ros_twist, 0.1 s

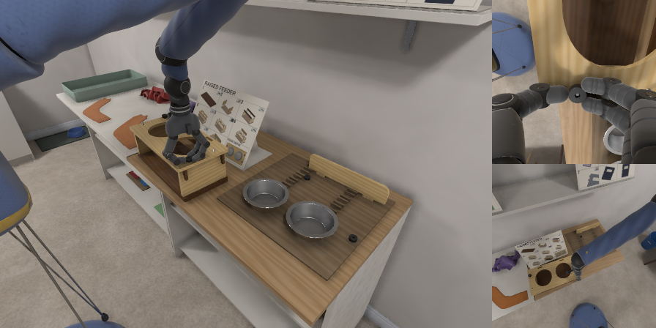R 601 -166 156, 0 0 -100, 95 -31 0, 16, tips 0 -18 159, 15 19 160, -15 22 161. Base. Camera 55 -794 685, 68 48 -56, 57 -82 0

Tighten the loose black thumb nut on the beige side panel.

twist: {linear: {x: -0.001, y: 0.004, z: 0.000}, angular: {x: 0.01, y: 0.01, z: -0.69}}
gripper: {position: 0.013}
thumb: {thumb_x: 0.000, thumb_y: 0.000, thumb_z: 0.000}
index: {index_x: 0.000, index_y: -0.010, index_z: 0.003}
middle: {middle_x: 0.000, middle_y: 0.000, middle_z: 0.000}
cmd_vel: {linear: {x: 0.000, y: 0.000}, angular: {z: 0.00}}
